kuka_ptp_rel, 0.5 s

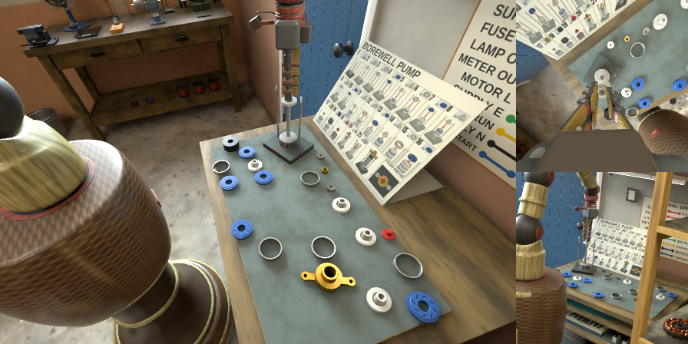R joints 8 19 24 86 0 50 42, 633 -86 216, 1 0 -100, -77 -64 -1, 15. Torso joints 299. Base. Camera 218 -561 555, 36 59 -72, 81 -58 -8

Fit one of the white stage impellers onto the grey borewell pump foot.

PTP_REL {A1 0.06, A2 0.85, A3 0.86, A4 0.11, A5 0.01, A6 -1.82, A7 -0.07}
GRIP(12.2)
